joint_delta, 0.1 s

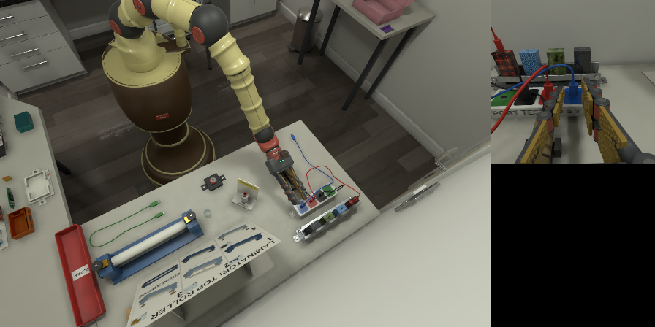R joints -34 52 27 73 -147 48 -16, 827 397 880, 94 15 -30, 16 -99 1, 28. Torso joints 243. Base. Camera 1048 52 1757, -43 21 -88, 37 93 4

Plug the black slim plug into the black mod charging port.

R472476508537568534444497 B500500500
